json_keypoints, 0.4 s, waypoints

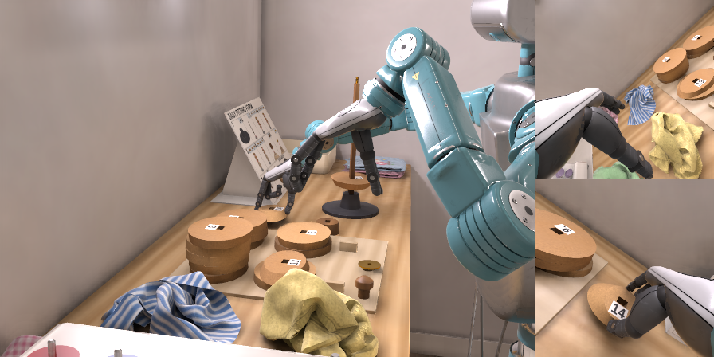R 633 -306 820, 0 17 -99, 100 -4 0, 40, tips 15 16 124, 16 97 126, 6 45 63. L 409 320 1052, 0 0 -100, -100 0 0, 96, tips 15 12 123, 21 -106 124, 4 -106 125. Base. Camera 313 1260 1289, 21 -95 -24, -98 -22 2
{"right": {"points": [632.3, -326.5, 937.8, 602.9, -304.9, 819.6, 662.8, -307.2, 819.5], "thumb": [15.4, 16.1, 124.4], "index": [15.5, 97.3, 126.3], "middle": [6.2, 44.6, 63.3]}, "left": {"points": [409.1, 319.5, 1172.3, 351.1, 319.5, 1052.3, 467.1, 319.5, 1052.4], "thumb": [15.2, 12.0, 123.1], "index": [21.2, -105.7, 124.2], "middle": [4.1, -106.2, 125.3]}, "base": [0.0, 0.0, 0.000]}

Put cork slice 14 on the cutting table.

{"right": {"points": [630.1, -324.8, 919.5, 609.7, -304.6, 800.8, 655.3, -306.0, 801.5], "thumb": [17.4, 42.2, 118.5], "index": [16.4, 69.3, 128.3], "middle": [6.2, 44.6, 63.2]}, "left": {"points": [409.2, 319.5, 1172.2, 351.3, 319.5, 1052.2, 467.3, 319.5, 1052.2]}, "base": [0.2, -0.7, -0.001]}
